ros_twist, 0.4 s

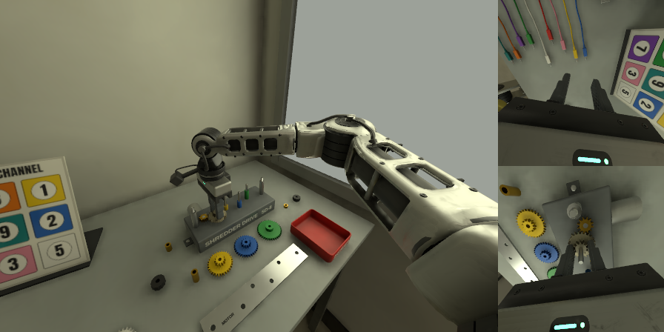R 493 -117 72, 0 0 -100, 98 20 0, 26. L 382 366 182, 0 1 -100, 98 -21 0, 40. Base. Camera 122 -40 413, 79 -39 -47, -44 -90 0

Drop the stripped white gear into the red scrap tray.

right_twist: {linear: {x: -0.003, y: -0.004, z: 0.135}, angular: {x: 0.00, y: 0.00, z: 0.00}}
right_gripper: {position: 0.000}
left_twist: {linear: {x: 0.000, y: 0.000, z: 0.000}, angular: {x: 0.00, y: 0.00, z: 0.00}}
left_gripper: {position: 0.040}
cmd_vel: {linear: {x: 0.000, y: 0.000}, angular: {z: 0.000}}
